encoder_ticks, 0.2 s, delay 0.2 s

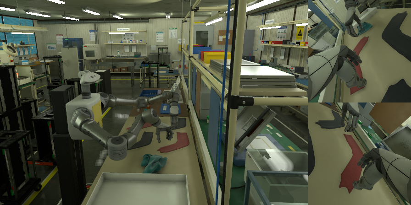R joints 60 57 -53 126 57 -71 45, 610 -114 885, 3 2 -100, 81 58 4, 55, tips 13 15 134, 25 86 135, 6 87 135, -11 87 131. L joints 62 47 -36 90 100 -83 -38, 679 163 886, 0 -4 -100, -4 100 -4, 55, tips 13 -15 134, 24 -86 136, 7 -87 135, -11 -87 131. Torso joints 572. Base. Camera 629 -1587 1560, -5 96 -27, 100 5 -1
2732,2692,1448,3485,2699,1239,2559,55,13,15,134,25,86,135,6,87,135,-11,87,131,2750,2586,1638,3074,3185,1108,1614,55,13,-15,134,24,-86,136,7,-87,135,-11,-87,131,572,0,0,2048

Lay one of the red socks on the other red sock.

2676,2675,1422,3474,2627,1271,2554,37,14,21,134,25,79,135,6,80,135,-11,80,131,2792,2486,1608,2841,3147,1109,1469,38,14,-20,133,24,-79,136,7,-80,135,-11,-80,131,572,0,0,2048
